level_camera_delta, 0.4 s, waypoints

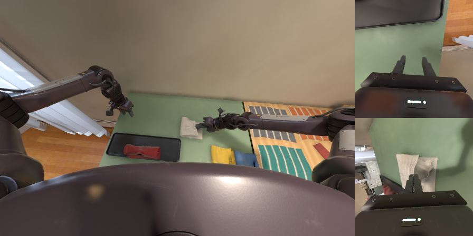R 132 684 328, -70 69 21, 69 72 -7, 2. L -302 615 378, 0 100 0, -96 0 27, 44. Base. Head 0 60. Camera 1509, 0 87 49, 100 0 0

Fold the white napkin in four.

R517504493500500500498 L500500500 B500500500 E500499
